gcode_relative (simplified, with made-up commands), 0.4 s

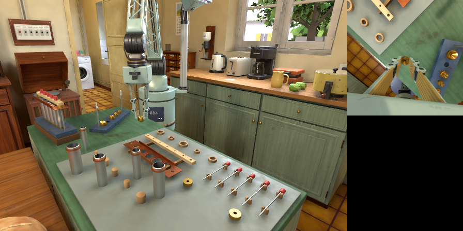R 629 -29 76, 0 2 -100, -16 -99 -2, 28. Base. Camera 1614 143 426, -94 -1 -34, -1 100 0

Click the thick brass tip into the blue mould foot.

G91 G1 X-13.0 Y-87.9 Z1.4 A0.1 B-0.2 C-1.0 S18.5
